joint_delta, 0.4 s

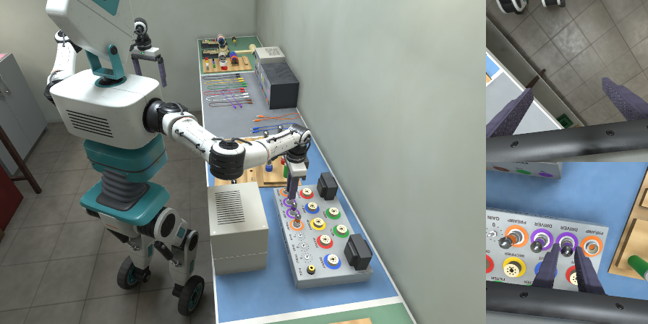R joints 78 125 -92 105 94 -77 41, 157 -629 116, 0 0 -100, 88 47 0, 28. L joints 113 36 -98 92 -71 95 -125, 479 177 283, 0 0 -100, 0 100 0, 128. Torso joints 363. Base. Camera -626 -763 916, 71 29 -64, 38 -93 -1

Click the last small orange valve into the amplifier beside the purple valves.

R496493596536521415552500 L500500500499500500500500 B500500500
